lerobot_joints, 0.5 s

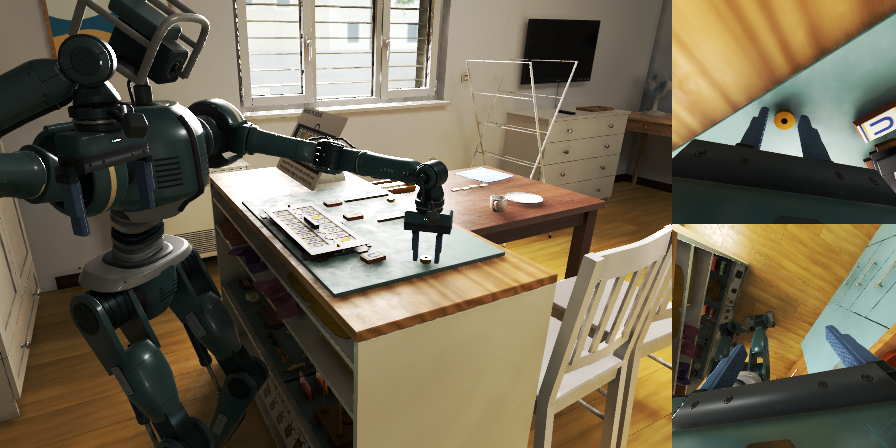R joints 158 78 -122 118 -61 114 -138, 301 -361 297, 0 0 -100, 0 -100 0, 110. L joints 77 20 -69 41 -110 91 113, 633 240 30, 1 0 -100, -100 -8 -1, 42. Torso joints 406. Base. Camera 844 -829 522, -37 86 -36, 92 39 0
{"right_j1.pos": 158.4, "right_j2.pos": 78.1, "right_j3.pos": -122.4, "right_j4.pos": 117.8, "right_j5.pos": -61.4, "right_j6.pos": 114.4, "right_j7.pos": -137.8, "right_grip.pos": 100, "left_j1.pos": 76.7, "left_j2.pos": 20.2, "left_j3.pos": -69.3, "left_j4.pos": 41.4, "left_j5.pos": -110.3, "left_j6.pos": 90.6, "left_j7.pos": 113.2, "left_grip.pos": 38, "t1.pos": 406.0, "forward.pos": 0.0, "left.pos": 0.0, "turn_left.pos": 0.0}

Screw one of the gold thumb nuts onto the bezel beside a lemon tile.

{"right_j1.pos": 158.3, "right_j2.pos": 77.9, "right_j3.pos": -122.5, "right_j4.pos": 117.7, "right_j5.pos": -61.4, "right_j6.pos": 114.4, "right_j7.pos": -137.8, "right_grip.pos": 100, "left_j1.pos": 76.2, "left_j2.pos": 19.8, "left_j3.pos": -69.5, "left_j4.pos": 40.4, "left_j5.pos": -110.5, "left_j6.pos": 89.6, "left_j7.pos": 112.7, "left_grip.pos": 13, "t1.pos": 405.9, "forward.pos": 0.0, "left.pos": 0.0, "turn_left.pos": 0.0}
